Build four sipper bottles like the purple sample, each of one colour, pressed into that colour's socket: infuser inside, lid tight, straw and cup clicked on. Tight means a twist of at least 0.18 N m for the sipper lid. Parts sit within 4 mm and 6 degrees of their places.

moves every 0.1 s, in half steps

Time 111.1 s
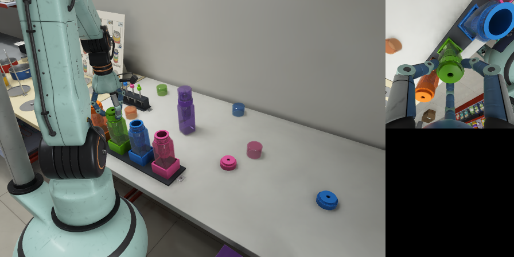C536 R423625454500600500449500414050t500468646i529517646m472518646e434507387

R500500500500618500500m513490496
R500502502500618500500
R500502502498620500500
R500502502498620500500
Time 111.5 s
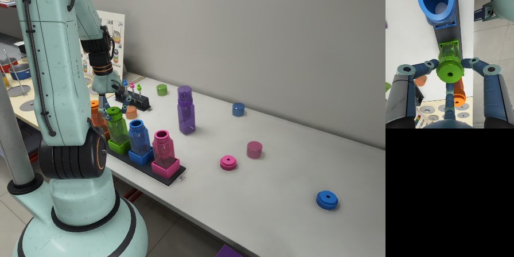C536 R423625454500600500401500486050t500468646i529517646m472517646e434507387

R502502500500620500500
R500502500500618500500
R500502500498620500500
R500502500498620500500
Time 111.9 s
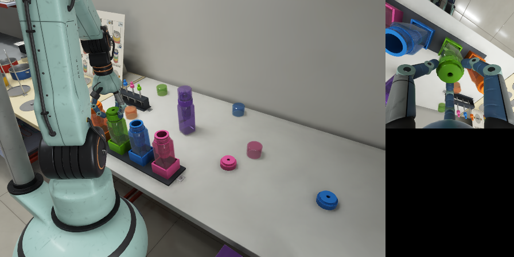C536 R423625454500600500427500569050t500468646i529517646m472517646e434507387

R500502500500618500500
R500502500500618500500
R500502500500620500500
R500502500500620500500
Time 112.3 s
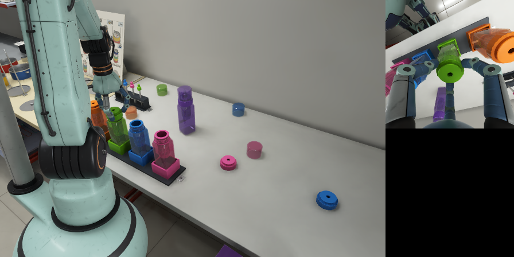C536 R423625454500600500509500600050t500468646i529516646m472517646e434507387

R500502500500618500500
R500502500500616502500
R500502500500620502500
R500502500500620500500
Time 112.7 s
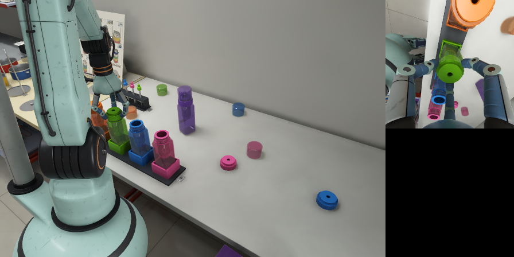C536 R423625453500600500583500556050t500467646i529516646m472516646e434507387

R500502502500618500500
R500502502500616500500
R500502502500618500500
R500502500500618500500
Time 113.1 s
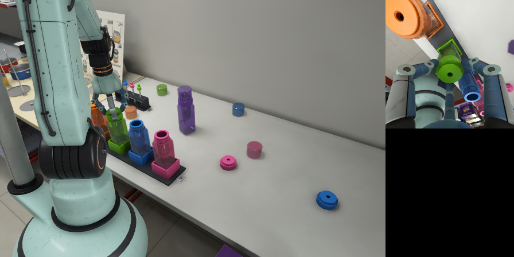C536 R423625454500600500596500471050t500467646i529516646m471516646e434507387

R500502500500618500500
R500502502498620500500
R500502502498610500500
R500502500500568500500m514492495
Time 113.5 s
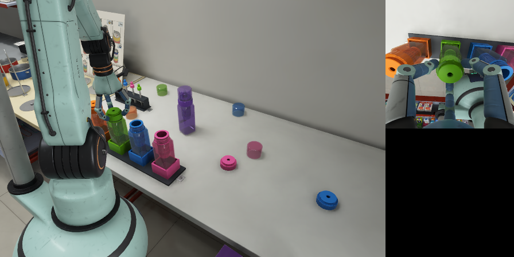C536 R423626454499600500544500410050t500467646i529517646m471516646e434507388

hold
hold
R500500502500500498500
hold
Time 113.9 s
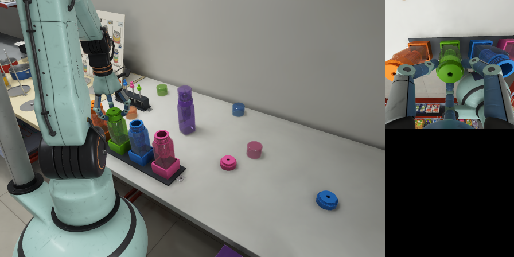C536 R423625454500600500539500408050t500467646i529517646m472517646e434507387

hold
Rt500509497i489493496m510494496
Rt500503499i496497499m504498499
Rt500499500i501500500m499501500
Rt500497500i503502500m497501500
R500502500t500495500i504502500m496502500
Rt500493500i506503500m494503500
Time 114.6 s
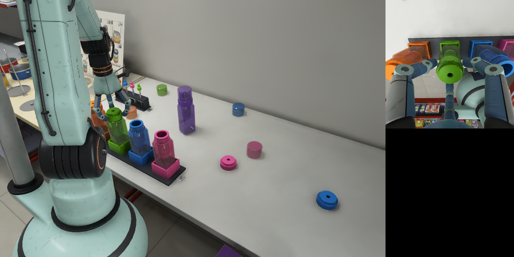C536 R423626454500600500539500408059t500463646i533519646m468519646e434507388

Rt500495500i503502500
Ri502501501m497501501
R500500500500492500500
R500502500500450500500
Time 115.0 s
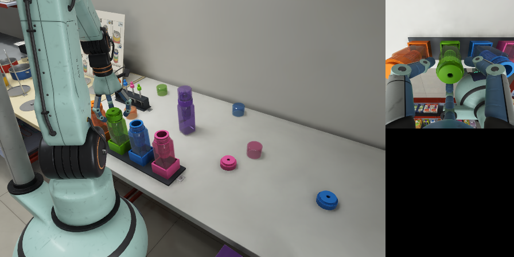C536 R423626454500600500546500411066t500459646i536520647m464520647e434507388

R500502500500406500500
R500502500500384500500
R500502500500382500500
R500500498500382502500
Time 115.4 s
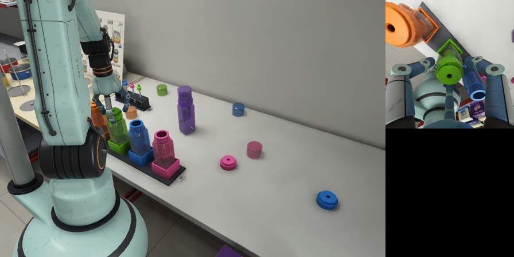C536 R423626454500600500597500476066t500459646i536520647m464520647e434507388

R500500498500380502500
R500500500500380500500
R500500500502380500500
R502500500500382500500
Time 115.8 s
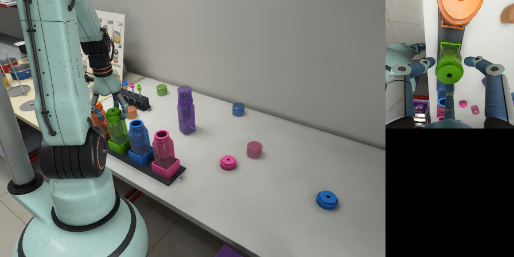C536 R423626454500600500579500562066t500459646i536520647m464520647e434507388

R502500500500382500500
R500500500500382500500
R500500500500382500500
R502500500500382500500
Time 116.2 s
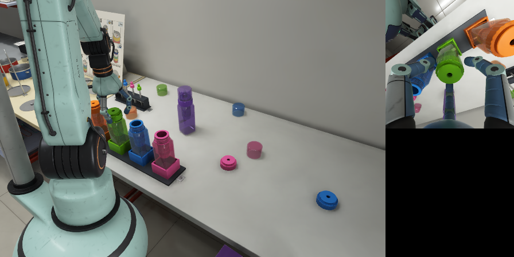C536 R423626454500600500501500600066t500459646i536520647m464520647e434507388

R502500500500382500500
R500500500500382500500
R500500502500382500500
R500500502500382500500
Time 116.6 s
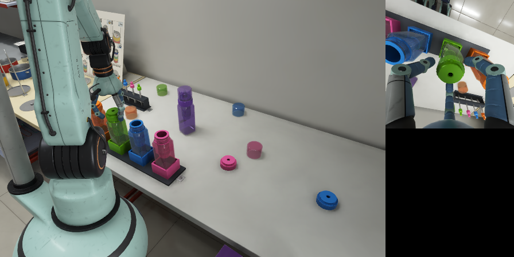C536 R424626454500600500423500564066t500459646i536520647m464520647e434507388

R500500500500380500500
R500500500500380500500
R500500502500382500500
R500500502500382500500
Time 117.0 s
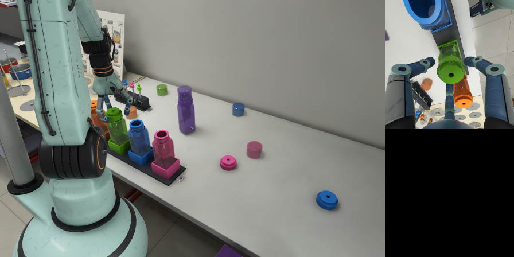C536 R424626454500600500402500479066t500459646i536520647m464520647e434507388

R498500500502382500500
R498500500502382500500
R500500500500380500500
R500500500500382500500
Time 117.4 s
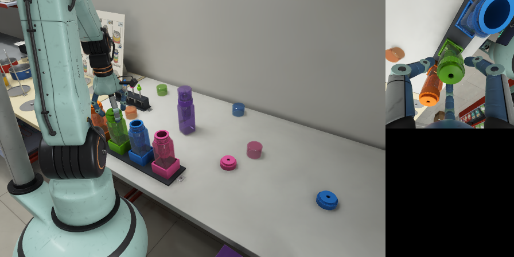C536 R423626454500600500455500411066t500459646i536520647m464520647e434507388

R500500500500390500500
R500500500500430500500
hold
hold
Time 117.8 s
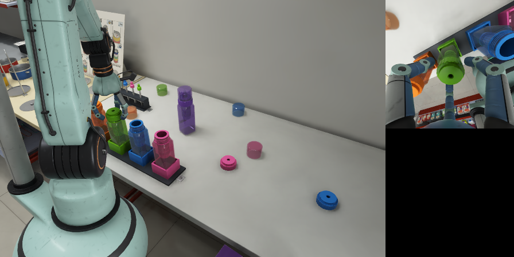C536 R423626454500600500495500400066t500459646i536520647m464520647e434507388

hold
R500500500500500500500t500511501i489494500m511494500
hold
Rt500511500m510495500
R500500500t500499499i497499498m504498498
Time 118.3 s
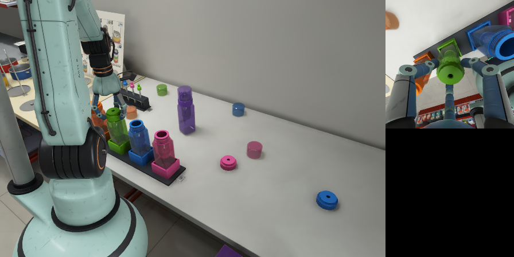C536 R423626454500600500496500400052t500468647i530517648m469517648e434507388

Rt500504497i490495496m511494495
Rt500509495i484492493m517491492
R500500500500526500500
R500500502500574500500t500509497
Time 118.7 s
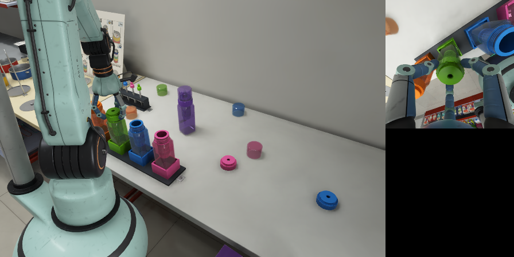C536 R423626454500600500480500402050t500468645i529516646m470517646e434507388

R500498502500608500500m516491495
R500498502500618500500m515491495
R500498502500618500500
R500498502500618500500
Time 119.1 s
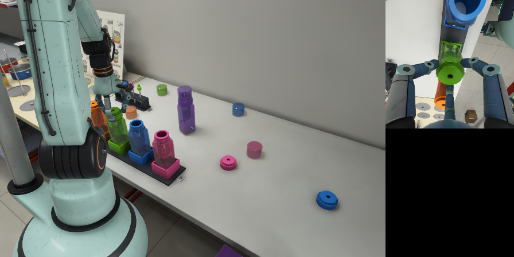C536 R423626454500600500412500453050t500468645i529515646m470517646e434507388

R502500500500620500500
R502502498500620500500
R500502498500618500500
R500500500500618500500
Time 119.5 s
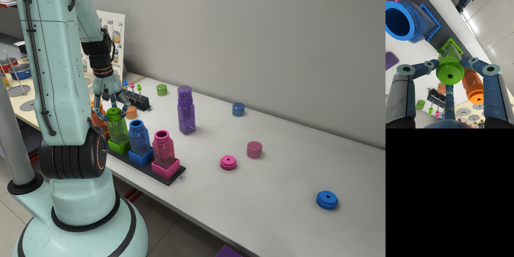C536 R423626454500600500408500539050t500468645i529515646m470517646e434507388

R500500500498618500500
R500502500498620500500
R500502500500618500500
R500500500500616500500
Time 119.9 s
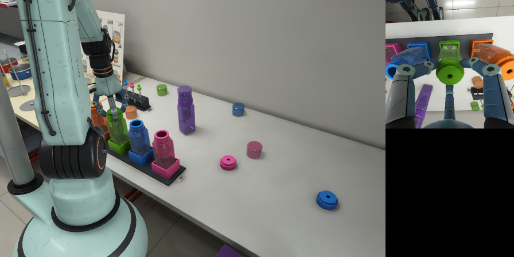C536 R423627454500600500474500596050t500468645i529515646m470517646e434507388

R500500500500618500500i484495495m515491495
R498502500500620500500
R498502500500618500500
R500500500500620500500
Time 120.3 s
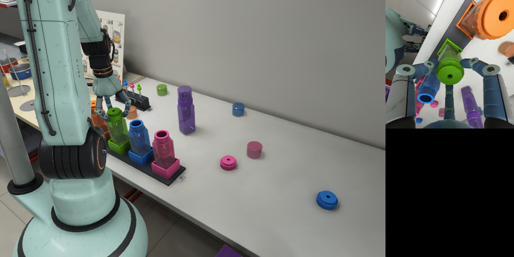C536 R423627454500600500559500581050t500468645i529516646m470516646e434507388

R500500500500620500500
R500502500500618500500
R500502502500620500500
R500500502500620500500
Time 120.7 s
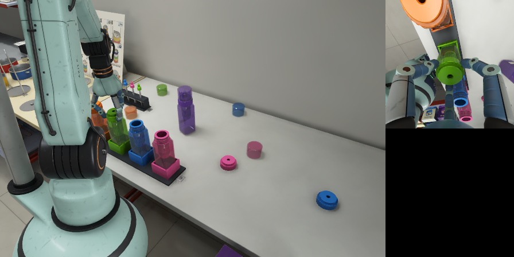C536 R423627454500600500600500504050t500468645i529516646m470516646e434507388

R500500500500618500500
R500500500500620500500
R500500500500620500500
R500502502500620500500
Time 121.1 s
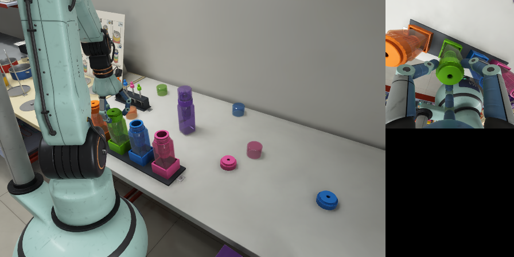C536 R423627454500600500566500425050t500468645i529516646m470516646e434507388

R500500502500590500500
R500500500500544500500
R500500500500512500500
hold
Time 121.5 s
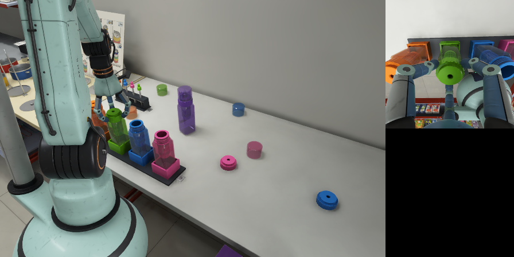C536 R423627454500600500539500408050t500468645i529516646m470516646e434507389

hold
Rt500504499i492496498m508496498
Rt500499500i499500500m501500500
Rt500498500i502501500m498501500
Rt500496500i503502500m497502500
Rt500494500i505503500m496503500
Rt500494501i505503500
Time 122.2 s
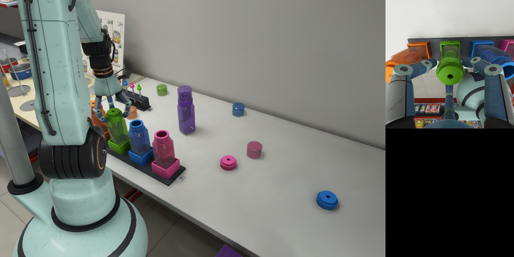C536 R423627454500600500539500408060t500462646i533518646m466519647e434507389

hold
hold
R500500500500474500500
R500500500500428500500
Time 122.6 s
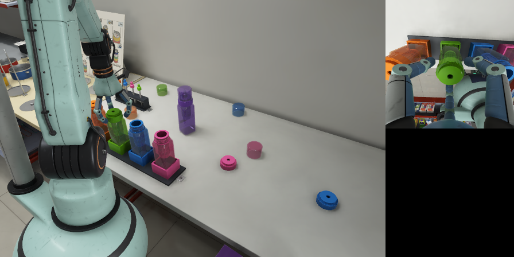C536 R423627454500600500553500415065t500459647i535520646m464520647e434507389

R500500500500396500500
R500500500500386500500
R500500498500386500500
R500500498502386500500
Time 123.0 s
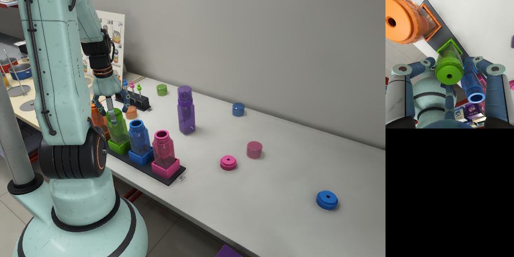C536 R423627454500600500599500484065t500459647i535520646m464520647e434507389

R500500500502386500500
R500500500500386500500
R500500500500412500500
R500500500500456500500
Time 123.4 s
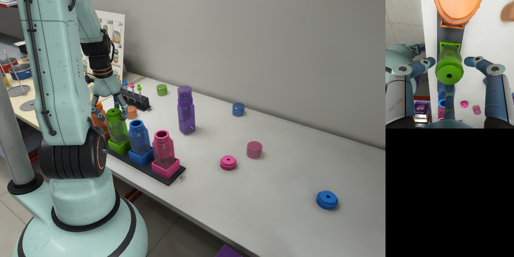C536 R423627454500600500585500553065t500459647i535520646m464520647e434507388

hold
hold
Rt500506500i495498501m505498500
Rt500512500i490495501m511495500
Rt500511500i490495500m511494500
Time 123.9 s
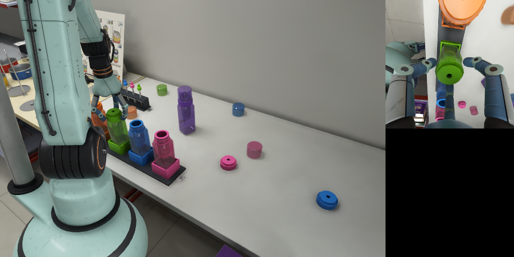C536 R423627454500600500584500554056t500465647i532518647m469518647e434507388

Rt500502499i497498499m503498499
Rt500506497i491495496m509494496
Rt500512495i484491493m516490493
R500500500500508500500t500515495i482490493m519489493
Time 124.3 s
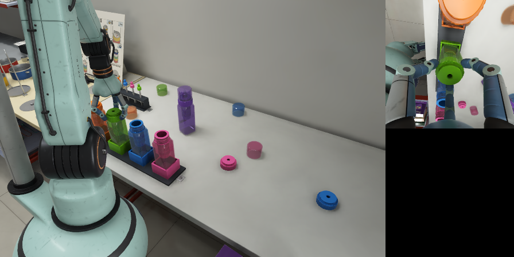C536 R423627454500600500585500553050t500467646i529516646m471516646e434507388

R500500500500548500500m518490493
R500500500500590500500
R500500502500610500500
R500500502500614500500
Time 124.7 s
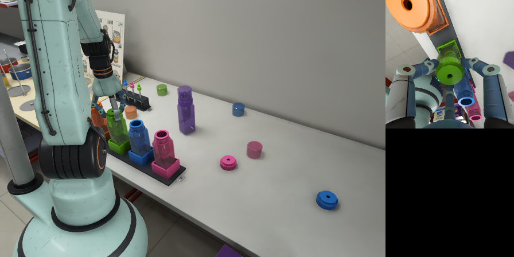C536 R423627454500600500599500489050t500468646i529516646m471517646e434507389

R500500502500614500500
R500500500500614500500
R500500500500614500500
R500500502500606500500
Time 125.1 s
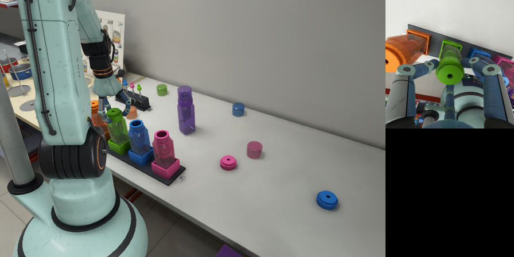C536 R423627454500600500558500418050t500468646i530515646m473518646e434507389

R500498502500568500500
R500498502500526500500i479493493m513485494
Ri478497493m512482493
Ri478498493m511481493
R500500500t500516495i475497492m514478492
R500504500t500517493i473496490m516477490
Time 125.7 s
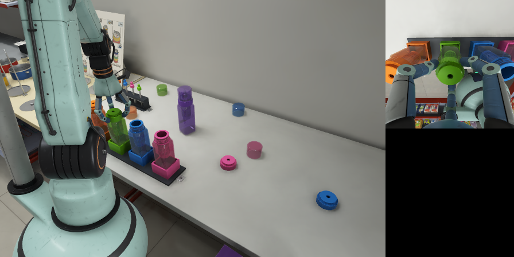C536 R423627454500600500541500409050t500468646i531512646m474521646e434507389

R500510500t500518493i473497490m516476489
R500516500i473497490
R500522500t500517494m516475490
R500522500i476490491m520483491
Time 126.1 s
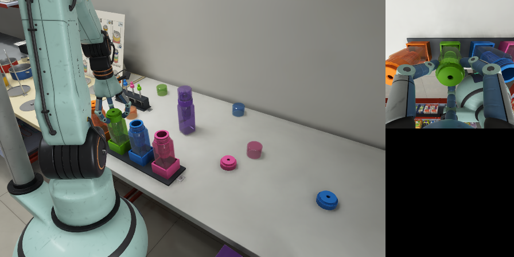C536 R423628454500600500541500409049t500469645i530513645m474521645e434507390

hold
hold
R500520500498498500500
R500522498498492500500
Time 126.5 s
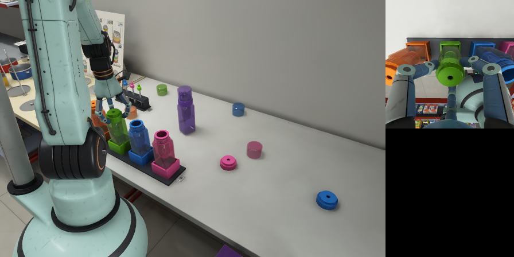C536 R423629454500600500543500410049t500469645i530513645m474522645e434507390

R500520498500494500500
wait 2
Rt500513496i482493494m516487494
Rt500504499i494497499m506495499
Rt500499500i501500500m499500500
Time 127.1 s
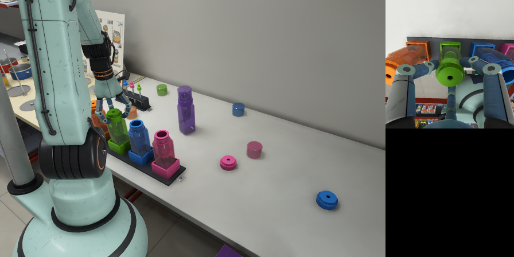C536 R423629454500600501544501410050t500469645i530513645m474521645e434507390

Rt500497500i502501500m498501500
Rt500495500i504502500m496502500
Rt500487501i509508501m488503501
Rt500489501m489502501
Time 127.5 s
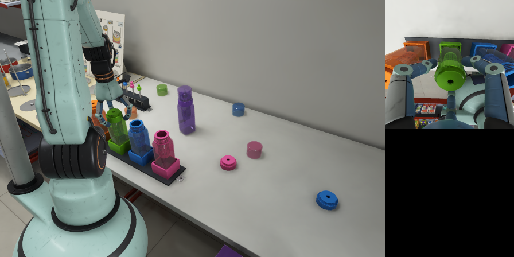C536 R423631454500600500544500410061t500462646i535516645m469523645e434508391

Ri505506501m492500501
Ri502503501m497499501
hold
R500494500
